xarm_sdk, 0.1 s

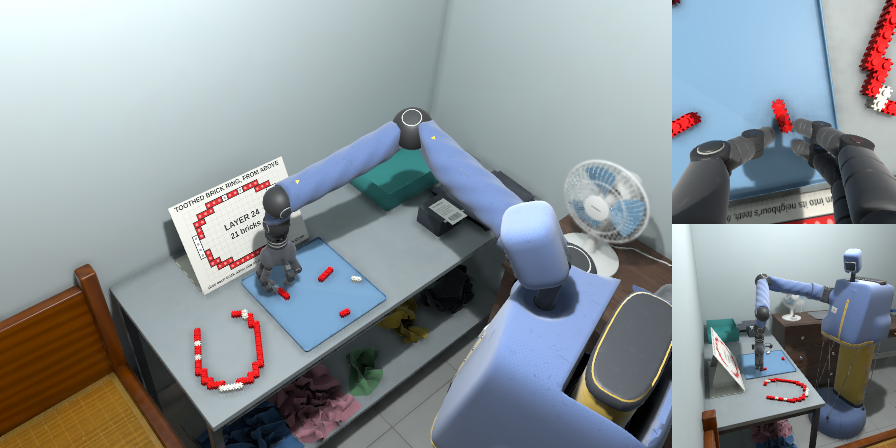R 814 -36 823, -1 0 -100, 51 86 -1, 22, tips 0 -23 177, 15 21 178, -15 22 178. Base. Camera -61 921 2320, 41 -59 -69, -80 -60 3
arm.set_servo_cartesian([813.7, -35.7, 822.8, -179.7, -0.3, 149.6])
arm.set_gripper_position(125)
arm.move_thumb(0.0, -23.3, 176.5)
arm.move_index(15.2, 21.5, 177.8)
arm.move_middle(-15.2, 22.0, 177.9)
base.move(0.0, 0.0, 0.0)

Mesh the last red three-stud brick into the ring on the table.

arm.set_servo_cartesian([814.0, -35.0, 811.0, -179.8, -0.2, 149.6])
arm.set_gripper_position(127)
arm.move_index(15.2, 21.6, 177.7)
arm.move_middle(-15.2, 22.1, 177.8)
